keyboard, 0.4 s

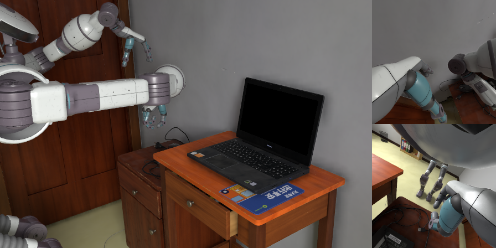R -170 643 1735, 3 99 -15, -80 -7 -59, 2, tips 24 42 133, 27 74 135, 9 54 93. L -247 357 1896, 0 100 0, -77 0 -64, 119, tips 22 14 152, 30 -130 154, 6 -130 154. Camera 825, -2 34 94, 100 5 0

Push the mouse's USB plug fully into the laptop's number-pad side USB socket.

R> a9 f88 w14 q12 x1
